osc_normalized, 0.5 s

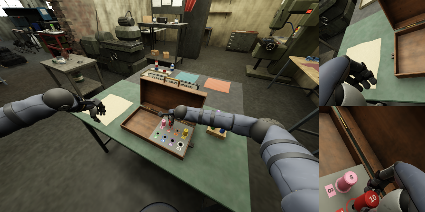R 607 -78 110, 0 3 -100, 100 9 1, 22, tips 14 27 124, 24 63 126, 6 63 125, -10 43 56, -22 42 51. L 501 303 273, 0 0 -100, -100 0 0, 34, tips 15 -22 124, 21 -72 125, 4 -71 125, -13 -73 122, -28 -74 109. Base. Head 0 42. Camera 134 2 679, 74 0 -67, 0 -100 0

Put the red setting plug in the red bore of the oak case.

[0.002, 0.002, -0.077, 0.027, -0.006, 0.000, 0.86, 0.000, 0.000, 0.000, 0.000, 0.000, 0.000, 0.000, 0.000, 0.000, 0.000, 0.000, 0.000, 0.000, 0.000, 0.000, 0.000, 0.000, 0.000, 0.000, 0.000, 0.000, 0.29, 0.000, 0.000, 0.000, 0.000, 0.000, 0.000, 0.000, 0.000, 0.000, 0.000, 0.000, 0.000, 0.000, 0.000, 0.000, 0.000, 0.000, 0.000, 0.000, 0.000]
